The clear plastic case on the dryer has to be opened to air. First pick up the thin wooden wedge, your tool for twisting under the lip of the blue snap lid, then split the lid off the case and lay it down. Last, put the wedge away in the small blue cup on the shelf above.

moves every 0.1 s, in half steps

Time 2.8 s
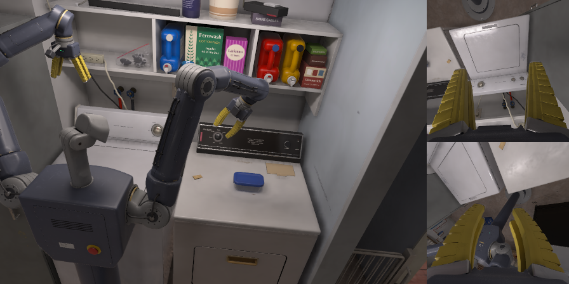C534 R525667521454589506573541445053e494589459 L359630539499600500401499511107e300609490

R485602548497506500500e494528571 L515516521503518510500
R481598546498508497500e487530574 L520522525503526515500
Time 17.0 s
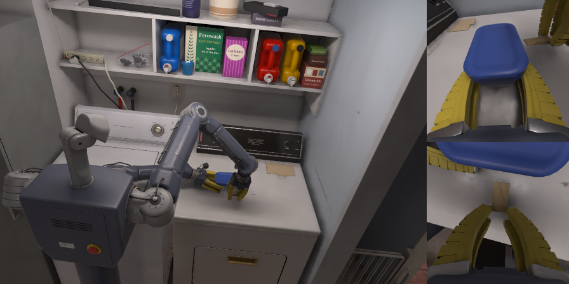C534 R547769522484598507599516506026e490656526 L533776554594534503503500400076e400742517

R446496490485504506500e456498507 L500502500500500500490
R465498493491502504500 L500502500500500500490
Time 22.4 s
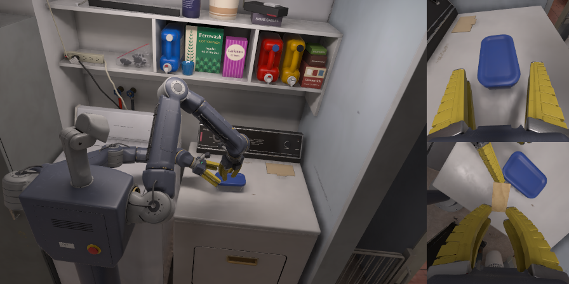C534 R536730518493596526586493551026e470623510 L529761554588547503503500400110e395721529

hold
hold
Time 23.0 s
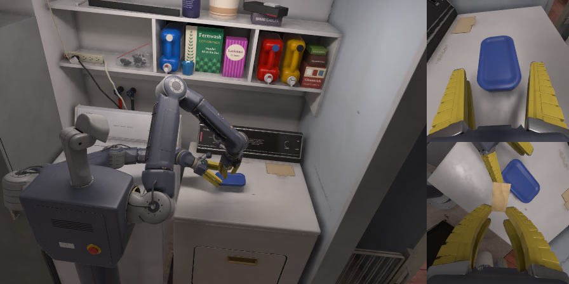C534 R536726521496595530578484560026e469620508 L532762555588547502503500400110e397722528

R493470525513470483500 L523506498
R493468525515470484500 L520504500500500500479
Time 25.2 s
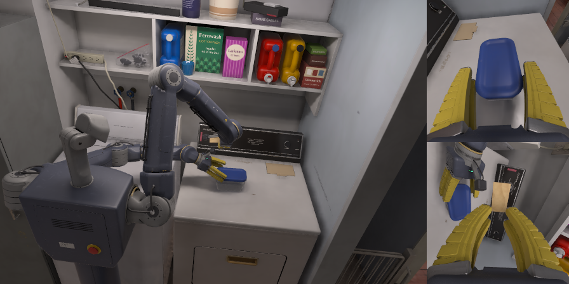C534 R527698547495567574493426567026e467601488 L535754554588547502503500400093e402717527

R495484516510488493500e496504505 L470500500
R490474527516484488500e489508513 L446498500
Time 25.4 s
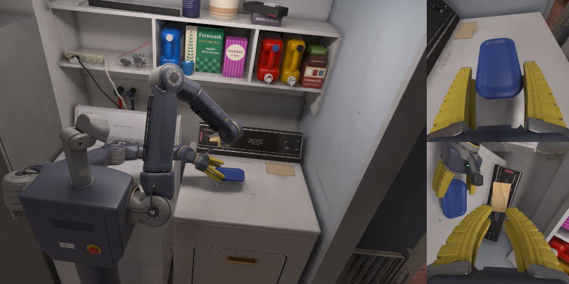C534 R527695549493564577487423563026e467601488 L531754554588547503503500400093e398717529

R485466538521480485500e498504504 L423498496
R485462541523476484500e509496496 L408500495
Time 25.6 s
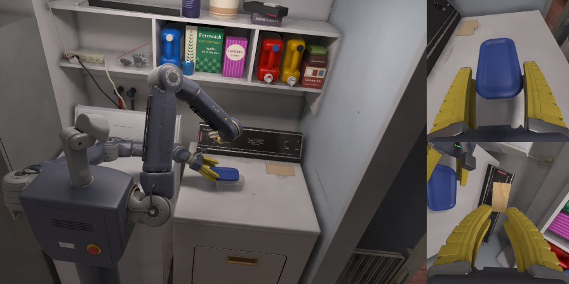C534 R525691554491558581478420555026e466602489 L523754554588547503503500400093e389715534

R485462541524476482500e505502504 L400502496
R485462543526478481500e497510512 L396500496
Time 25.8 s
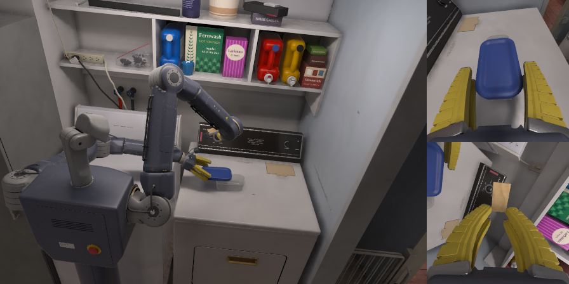C534 R523687558487552585468417546026e467602489 L512754554588547503503500400093e378713538

R483462545525478480500e498510511 L396500496
R483460545525478480500e493514517 L405506495
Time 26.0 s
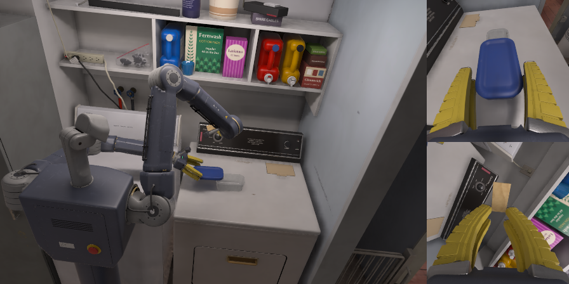C534 R522683563484545588458416535026e467603491 L501754554588547503503500400093e367712540

R483460545526480481500e494516519 L418516495
R480462547526480481500 L439534497
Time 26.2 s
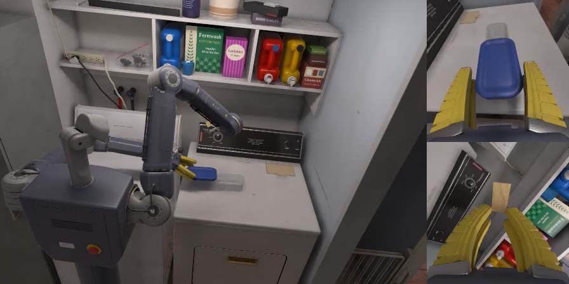C534 R519679568480538590450417524026e466605493 L493756554588547503503500400093e358713541

R482460547525480480500 L463548497
R482458547525482480500e494516519 L488558497
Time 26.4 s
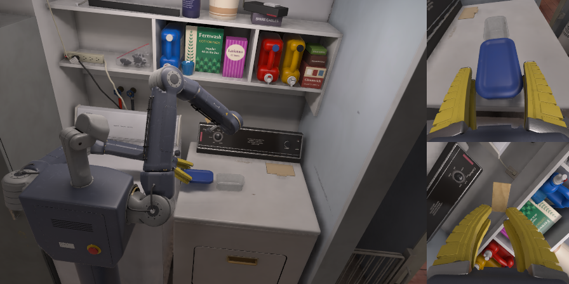C534 R518675573476532592442419513026e467605493 L490762553588547502503500400093e354716541

R479460550525482480500e489522525 L504560502
R478460551526482478500 L518548501
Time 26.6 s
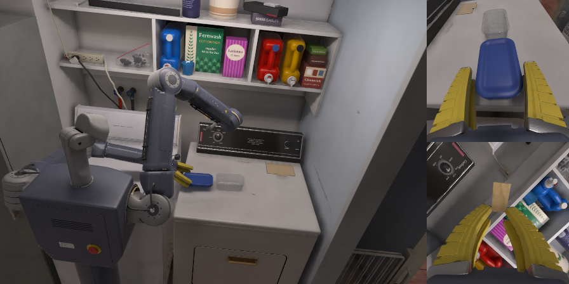C534 R516671577473527592437422505026e465608496 L490767553588547502502500400093e355720540

R482460550525484477500 L530532500
R480460551525484477500 L540516501
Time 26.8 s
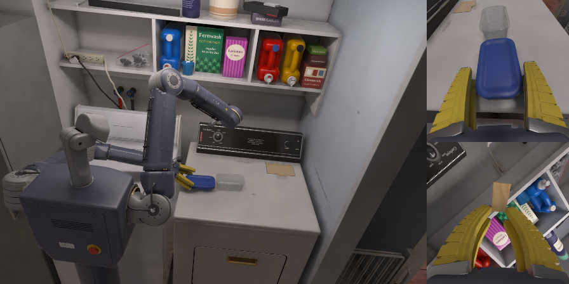C534 R514667582469521593431428493026e465609497 L493771553588547502502500400093e358723539

R477460554524486475500 L541508502
R480458554524488475500e483528527 L544502503
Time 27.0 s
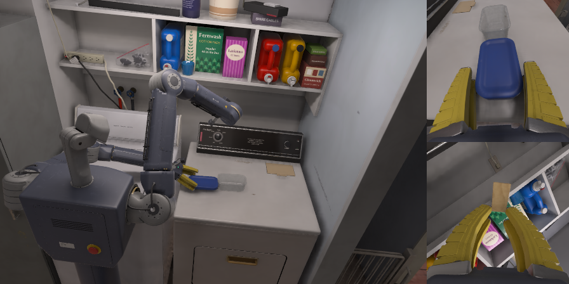C534 R511662590465515592424438481026e465610499 L499772553588547502502500400093e363723538

R476458555524488475500e477534534 L544498503
R475460558523488474500 L544498503
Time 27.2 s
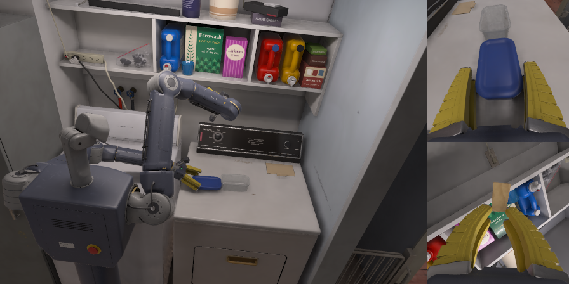C534 R508657596462511592419448472026e463614503 L504771554588547502502500400093e368724537

R477460556523488471500 L543500501
R477456556523490471500 L543500501
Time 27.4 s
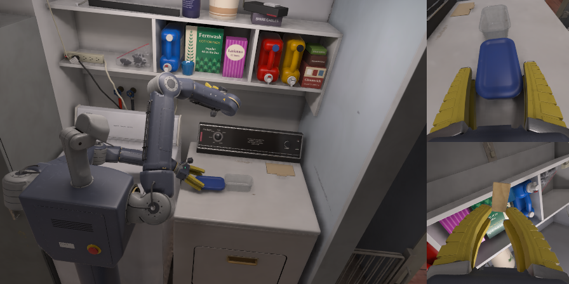C534 R506653602459508591416460465026e462616505 L508771554588547502502500400093e372724536

R475458560520492470500 L541500502
R475458560520492470500 L540500501
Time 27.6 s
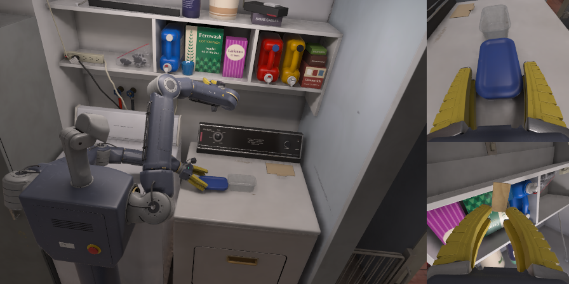C534 R504649607457506590414469461026e462619507 L512771554588547502502500400093e377725535

R473460559519492469500e500520517 L534500500
R477464556518494470500e501518514 L517500503
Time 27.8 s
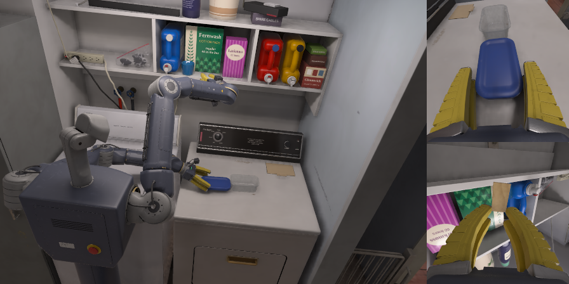C534 R500644615454505589412485455026e462621509 L516772554588547502502500400093e381726533

R479466550516498474500e501518514 L497500502
R483476537510498480500 L476502500
